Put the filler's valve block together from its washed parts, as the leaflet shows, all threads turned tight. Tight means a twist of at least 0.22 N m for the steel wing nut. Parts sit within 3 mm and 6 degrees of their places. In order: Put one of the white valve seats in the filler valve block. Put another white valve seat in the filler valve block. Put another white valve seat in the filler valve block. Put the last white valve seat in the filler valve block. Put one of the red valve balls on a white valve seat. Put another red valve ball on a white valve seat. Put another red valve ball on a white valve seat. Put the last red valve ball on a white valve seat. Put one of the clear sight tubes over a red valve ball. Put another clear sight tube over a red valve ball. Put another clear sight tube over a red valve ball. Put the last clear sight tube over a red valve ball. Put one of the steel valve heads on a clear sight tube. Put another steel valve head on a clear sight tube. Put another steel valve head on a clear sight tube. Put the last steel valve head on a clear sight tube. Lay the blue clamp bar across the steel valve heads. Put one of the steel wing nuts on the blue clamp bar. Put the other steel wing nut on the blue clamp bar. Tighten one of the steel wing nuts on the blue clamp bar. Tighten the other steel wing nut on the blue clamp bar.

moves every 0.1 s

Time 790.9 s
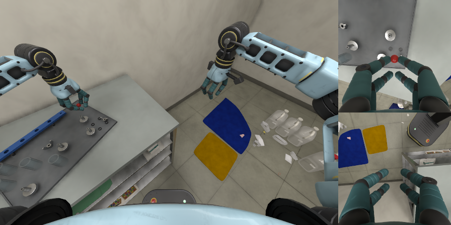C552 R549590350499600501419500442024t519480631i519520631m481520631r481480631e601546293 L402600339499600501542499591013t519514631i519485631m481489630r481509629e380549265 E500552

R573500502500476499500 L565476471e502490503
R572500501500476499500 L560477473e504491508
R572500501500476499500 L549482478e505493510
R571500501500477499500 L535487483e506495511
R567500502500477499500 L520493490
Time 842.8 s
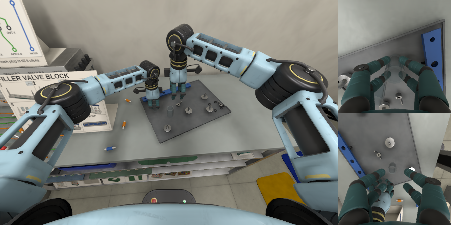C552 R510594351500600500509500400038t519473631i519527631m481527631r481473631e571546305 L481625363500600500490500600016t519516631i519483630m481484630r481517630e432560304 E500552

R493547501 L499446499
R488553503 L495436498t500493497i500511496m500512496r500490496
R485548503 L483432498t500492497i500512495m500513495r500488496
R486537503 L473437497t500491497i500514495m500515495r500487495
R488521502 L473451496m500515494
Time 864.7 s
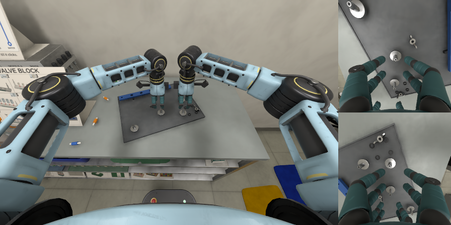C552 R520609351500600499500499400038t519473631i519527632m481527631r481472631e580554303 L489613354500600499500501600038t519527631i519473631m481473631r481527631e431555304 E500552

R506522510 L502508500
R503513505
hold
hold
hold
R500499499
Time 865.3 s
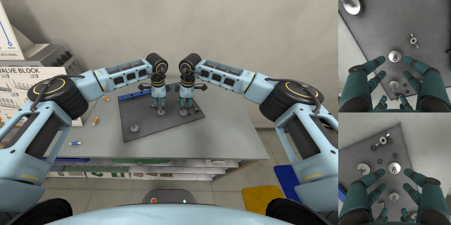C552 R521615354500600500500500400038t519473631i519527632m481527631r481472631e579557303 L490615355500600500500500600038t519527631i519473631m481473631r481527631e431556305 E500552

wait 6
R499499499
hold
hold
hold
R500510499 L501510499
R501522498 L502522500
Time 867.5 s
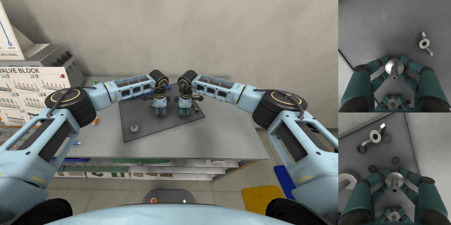C552 R521632354500600500500500400021t519482632i519519632m481519632r481481632e577565303 L490632355500600500500500600022t519519632i519480632m481482632r481518632e434564304 E500552

Rt500506496i500488494m500490495r500509495 Lt500494497i500510496m500507497r500490496
Rt500509497i500485494m500486495r500513495 Lt499489495i500518493m500514493r500483493
Rt500507498i500489496m500490496r500510496 Lt499486494i500522490m500520491r500479491
Li500522491
Rt499506498 Lt500489496i500518493m500515494r500484494
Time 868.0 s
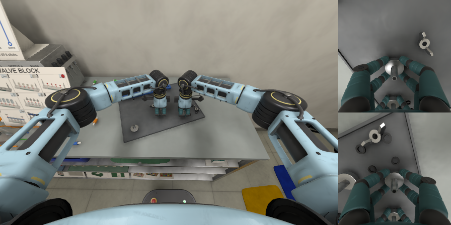C552 R521633354500600500500500400019t519482630i519517630m481517630r481482630e577565303 L490633355500600500500500600019t519517630i519482631m481483630r481516631e434564304 E500552

Lt500491498i500515495m500512496r500487496
hold
R500497499 L499497498r500487495
R500485499 L499487498t499491497
R500471498500501499500 L500473498
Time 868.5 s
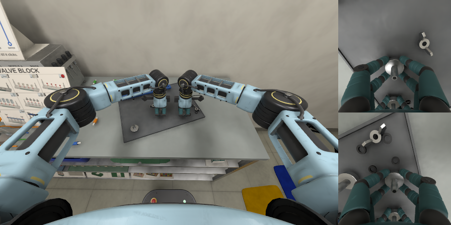C552 R521631354500600500500500400019t519482630i519517630m481517630r481482630e577564302 L490631355500600500500500600020t519517631i519481631m481483631r481516631e434563304 E500552

R501455494 L501457497
R503443489i500488495m500489496r500510496 L503446495500501500500i500517494m500514495r500486495
R506438480499507500500t500508497i500486494m500487495r500512495 L507439491499507500500t499489496i500519493m500516494r500484494
R508438473499514500500t500509497i500485494m500486495r500514495 L510438488499514500500t499488495i500521491m500517492r500482492
R510443469499522500500t500510496i500484493m500485494r500515494 L512441486499522500500t499487495m500518492
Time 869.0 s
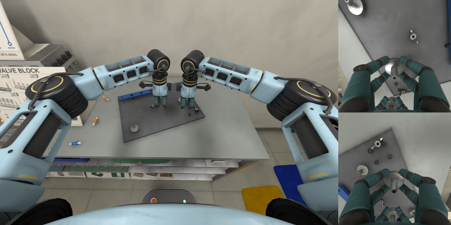C552 R523608348500600500492500400018t519483630i519517630m481517630r481482630e584554302 L492608353500600500507500600019t519517631i519481631m481483631r481516631e432553305 E500552

R510449469499527500500 L512447485500528500500
R508460474499527500500 L509458488500527500500r500482492
R505471481499523500500 L507470491500523500500
R502484489499514499500 L503483495499514500500
R501493495
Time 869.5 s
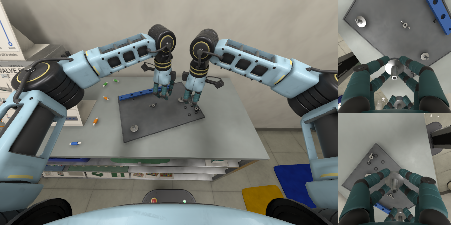C552 R526592339500600501459501409018t520483630i519517630m481517630r481482630e590548299 L496592349500600500541500591019t519517631i519482631m481483630r481515631e433546305 E500552

R500497498
hold
L500499498
hold
B500506503
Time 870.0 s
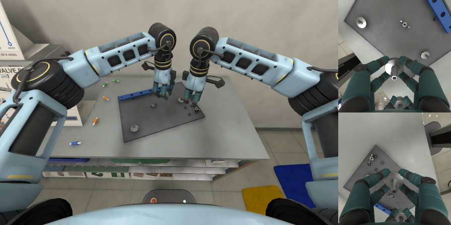C552 R526591338501600500456500410018t520483630i519517630m481517630r481482630e590548299 L496591348500600499544500590019t519517631i519482631m481483630r481515631e434545305 E500552

B501516508
B502528514
B502539520
B502548524
B502555528
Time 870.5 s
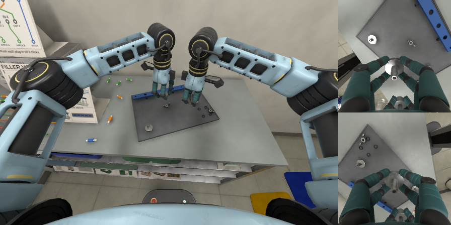C552 R525591338501600500456500410018t520483630i519517630m481517630r481482630e589548299 L495591348500600499543500590019t519517631i519482631m481483630r481515631e432545305 E500552

B502560531
B502563532
B502563532
B502562532
B502559530
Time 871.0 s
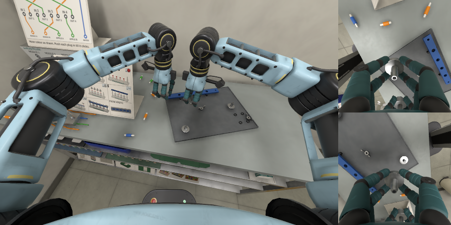C552 R526591338501600500456500410018t520483630i519517630m481517630r481482630e591548299 L496591348500600499543500590019t519517631i519482631m481483630r481515631e434545305 E500552

B502553527
B502545523
B502536518
B501526513
B501514508
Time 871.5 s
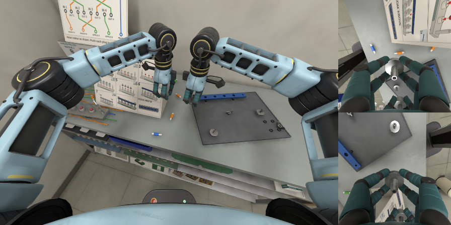C552 R527590338501600500456500410018t520483630i519517630m481517630r481482630e592548299 L497591348501600499544500590019t519517631i519482631m481483630r481515631e435545305 E500552

B501506504
B503509505
B507520510
R495499500500500500500 B510531517
B513541523
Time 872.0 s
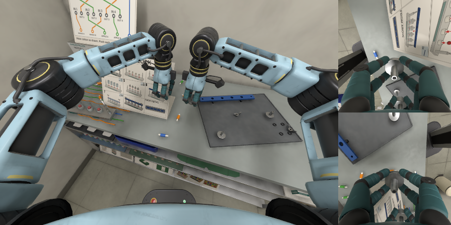C552 R525591339500600500456500410018t520483630i519517630m481517630r481482630e587548300 L495591349499600500543501590019t519517631i519482631m481483630r481515631e431545305 E500552

B515550527
B517556530
Rt499509497i501484494m501485494r501515495 B518559532
Ri501484494m501485494r501515495 B519561533
Ri501484494m501485494r501515495 B519560533
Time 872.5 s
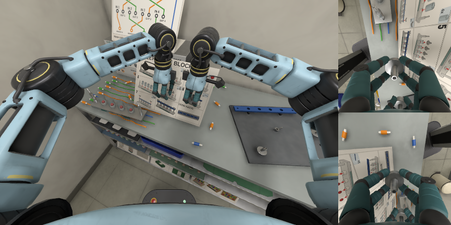C552 R526591338500600500456500410018t519483630i519517630m481517630r481482630e590548299 L496591348500600499544500590019t519517631i519482631m481483630r481515631e433545305 E500552

Ri501484494m501485494r501515494 B517558532
Ri501484494m501485494r501515494 B516553529
Ri501484494m501485494r501515494 B514546525
Ri501484494m501485494r501515494 B512537521
Ri501484493m501485494r501515494 B509527515
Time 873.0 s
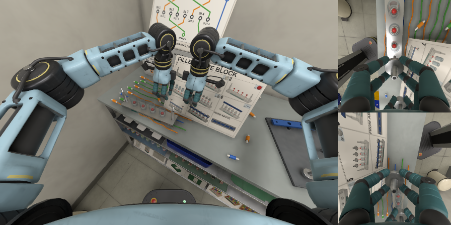C552 R527590338501600500456500410018t519483630i519517630m481517630r481482630e590548299 L497591348501600499544500590019t519517631i519482631m481483630r481515631e433545304 E500552

Ri501484493m501485494r501515494 B505516509
Ri501484494m501485494r501515494
Ri501484494m501485494r501515494
Ri501484494m501485494r501515494
Ri501484494m501485494r501515494
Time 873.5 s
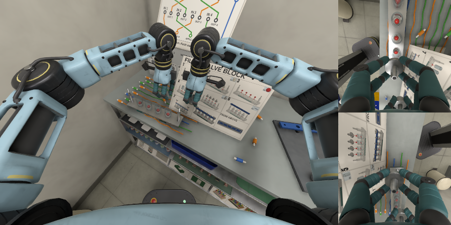C552 R526590338500600500456500410018t519483630i519517630m481517630r481482630e590548299 L496591348500600500544500590019t519517631i519482631m481483630r481515631e433545305 E500552

Ri502484494m502485494r502515494
Ri502484494m502485494r502515494
Ri502484493m502485494r502515494
Ri502484493m502485494r502515494
Rt499509497i502484494m502485494r502515494
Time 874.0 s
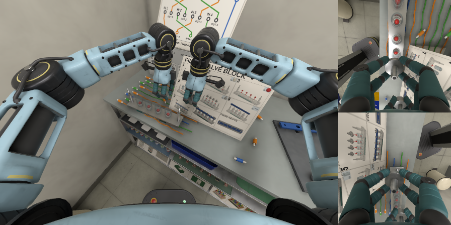C552 R526591338500600500456500410018t519483630i519517630m481517630r481482630e591548299 L496591348500600499544500590019t519517631i519482631m481483630r481515631e434545305 E500552

Ri502484494m502485494r502515494
Ri502484494m502485494r502515494
Ri502484494m502485494r502515494
R496499500i502484494m502485494r502515494 L496499500
R487499503i502484494m502485494r502515494 L488499505
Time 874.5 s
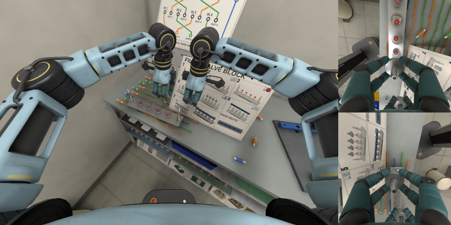C552 R526591338500600500456500410018t519483630i519517630m481517630r481482630e590548299 L496591348500600499544500590019t519517631i519482631m481483630r481515631e433545305 E500552

R475499507i502484493m502485494r502515494 L477499511
R461499512i502484493m502485494r502515494 L464499518
R453499515501501500500i502484494m502485494r502515494 L457499522501501500500
R452500515i502484494m502485494r502515494 L456499522
R457500513i502484494m502485494r502515494 L460499519
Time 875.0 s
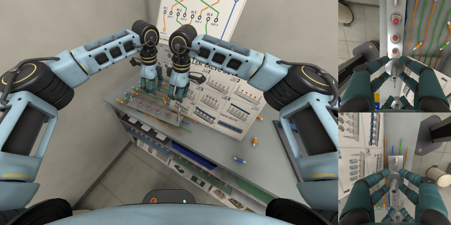C552 R510591344501600499456500410018t519483630i519517630m481517630r481482630e574547304 L482591357500600500544500590019t519517631i519482631m481483630r481515631e427546303 E500552

R467500509i502484494m502485494r502515494 L469499515
R477499506i502484494m502485494r502515494 L479499510
R488499503i502484494m502485494r502515494 L490499505
Ri502484493m502485494r502515494
Ri502484493m502485494r502515494
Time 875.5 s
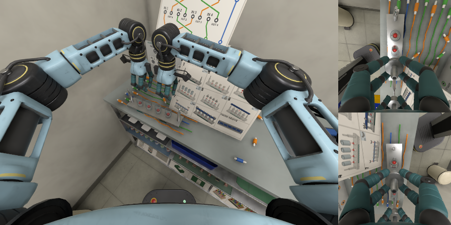C552 R500591348501600500456500410018t519483630i519517630m481517630r481482630e563546305 L472591362500600500544500590019t519517631i519482631m481483630r481515631e424546303 E500552

Ri502484493m502485494r502515494
Ri502484494m502485494r502515494
Ri502484494m502485494r502515494
Ri502484494m502485494r502515494
Ri502484494m502485494r502515494
R501499498i502484494m502485494r502515494
Ri502484494m502485494r502515494
Ri502484493m502485494r502515494
Ri502484493m502485494r502515494
Ri502484494m502485494r502515494
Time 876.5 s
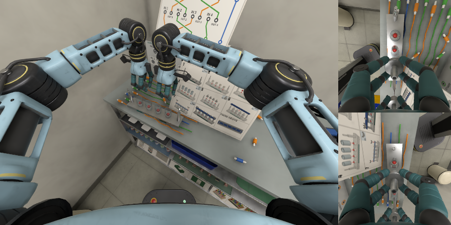C552 R500591348500600500456500410018t519483630i519517630m481517630r481482630e563546305 L472591362500600500544500590019t519517631i519482631m481483630r481515631e424546303 E500552

R501503499i502484494m502485494r502515494 L501503498
R501518499i502484494m502485494r502515494 L501518498500501500500
R502534499500501501500i502484494m502485494r502515494 L502533498
R502546499i502484494m502485494r502515494 L501546498
R501547499i502484493m502485494r502515494 L501547498
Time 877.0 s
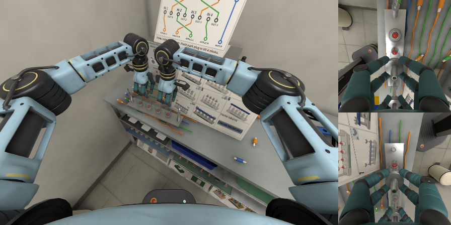C552 R500604348500600500455500411018t519483630i519517630m481517630r481482630e564551306 L473604361500600500545500589019t519517631i519482631m481483630r481515631e423550303 E500552

R501539499500500500500i502484493m502485494r502515494 L501540498500500500500
R500527498i502484493m502485494r502515494 L500527498
R501514498i502484494m502485494r502515494 L500514498
Ri502484494m502485494r502515494 L500504498
R501500498i502484494m502485494r502515494
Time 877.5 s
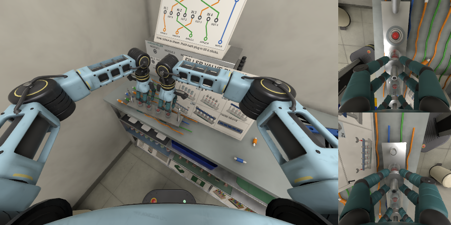C552 R500613348500600500455500411018t519483630i519517630m481517630r481482630e565557306 L473613361500600500545500589019t519517631i519482631m481483630r481515631e423556303 E500552

Ri502484494m502485494r502515494
Ri502484494m502485494r502515494
R500499499i502484494m502485494r502515494
R500501499i502484493m502485494r502515494 L501501499
R501503499500499500500i502484493m502485494r502515494 L501503499
R501504499i502484493m502485494r502515494 L501505499
R501504499i502484494m502485494r502515494 L500505499t499488496i501522491m501518493r501483493
R500504499i502484494m502485494r502515494 L500504498
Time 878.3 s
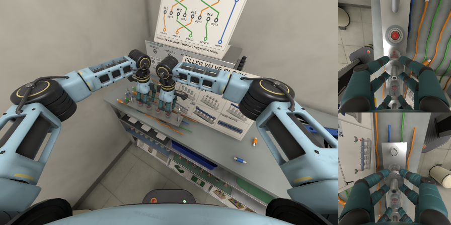C552 R500615348500600500456500410018t519483630i519517630m481517630r481482630e564557305 L473615362500600500545500589019t519517631i519482631m481483630r481515631e423556303 E500552

R500504498i502484494m502485494r502515494 L500503498
Ri502484494m502485494r502515494
Ri502484494m502485494r502515494
Ri502484493m502485494r502515494
Ri502484493m502485494r502515494
Ri502484493m502485494r502515494
R501500499t499506498i501490496m501490496r501510496 L500500499t499492498i501514495m501512496r501488496
Rt500501499i500498499m500498499r500502499 Lt500498499i500503499m500503499r500497499
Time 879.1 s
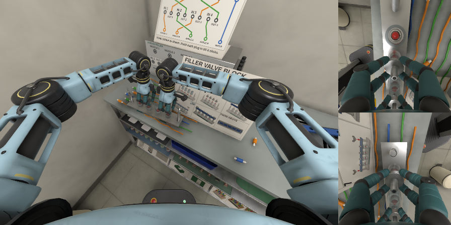C552 R500616348500600500456500410018t519483630i519517630m481517630r481482630e564558306 L473616362500600500545500589019t519517631i519482631m481483631r481516631e423557303 E500552

Rt500498500i500502500m500502500r500498500 Lt500502500i500498500m500499500r500501500
Rt500497500i500503500m500503500r500497500 Lt500503500i500497500m500497500r500503500
Rt500493500i500507500m500507500r500493500 Lt500506500i500494500m500494500r500508500
Rt500492501i500509501m500508501r500492501 Lt499509500i500491500m500490500r500511500
Rm500507501 Li500493500m500491500r500510500
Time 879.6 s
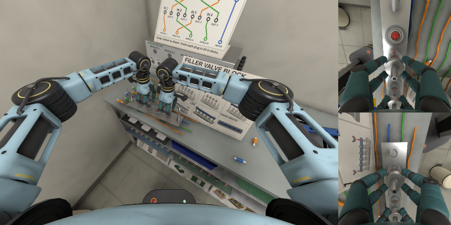C552 R500616348500600500456500410032t519476630i519523631m481523630r481476630e564558306 L473616362500600500545500589033t519524631i519475631m481477631r481523631e423557303 E500552

Rm500504501r500497501 Lt500504500i500497500m500496500r500505500
Ri500501500 L501499498r500501500
Lt500499500i500501500
Rt499500500
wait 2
R500494499 L500495499
R500489499 L500490499
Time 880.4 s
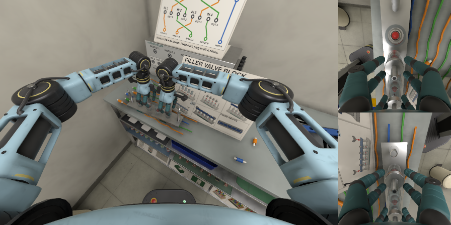C552 R500616348500600500456500410038t518473631i519527631m481527631r481473631e564558306 L473616361500600500545500589039t519527631i519472631m481473631r481528631e423557303 E500552

R500482499 L500483499
R501476498 L500476498
R502461498 L501463498
R507449496 L504451495500499501500
R524450491500498500500 L517451485500496501500
